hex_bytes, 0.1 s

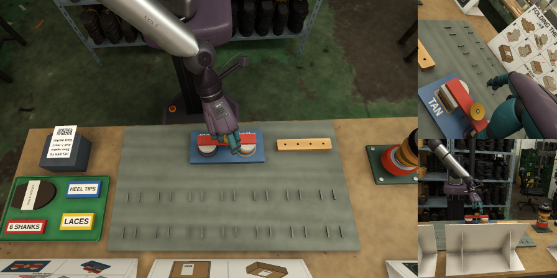R 10 642 293, 0 100 0, 41 0 -91, 96, tips 15 -13 123, 23 105 124, 6 105 125, -10 41 66, -21 39 60. Base. Camera 1634, -6 92 39, 100 7 0

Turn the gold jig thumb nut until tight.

8087FE8088008008001B880185880D80077C8028047A4800800800800800800800800800800
